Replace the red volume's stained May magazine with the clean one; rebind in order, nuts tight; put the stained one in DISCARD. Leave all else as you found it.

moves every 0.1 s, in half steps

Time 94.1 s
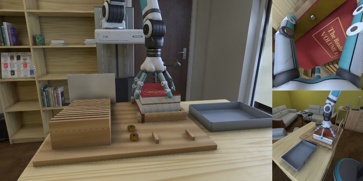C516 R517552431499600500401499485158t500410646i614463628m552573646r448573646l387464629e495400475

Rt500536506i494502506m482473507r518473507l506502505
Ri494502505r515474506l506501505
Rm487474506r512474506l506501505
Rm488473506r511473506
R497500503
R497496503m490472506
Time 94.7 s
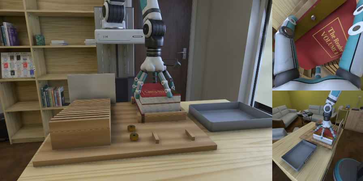C516 R517552431499600500401499485158t500413647i613464629m548572647r451572647l387464629e495400475

R497490503i494501505r510472506
R497484503
R498480501
R498480501m491472506r508472506
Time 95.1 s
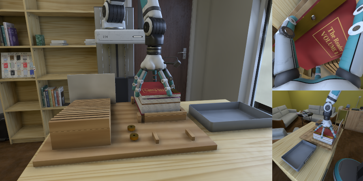C516 R517550431499600500401499485158t500412647i613464629m549572647r451572647l388464629e495398477

R498484501
Rm493471506r508472506
hold
Rm493471505r507472505
R499494503t500541505m490467505r510467505
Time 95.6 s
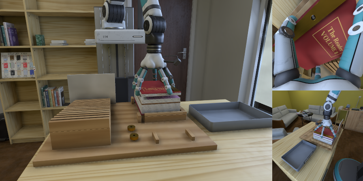C516 R517549431499600500401499485158t500412647i613464629m549571647r451572647l388464629e494397477

R499484503t500552503m484458505r516459505
R497474503t500553502m484457504r516458504
R496466502r515457504
R498466501t500553502m485457504
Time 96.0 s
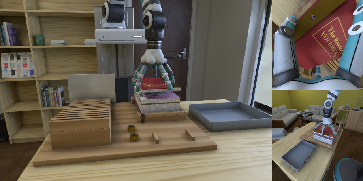C516 R517545431499600500401499485156t500412647i613464629m548571648r452571647l388464629e493395480

R499460498
R500456491m487457504r513458504
R504466461
R507482429501500497500t500554502r512458504
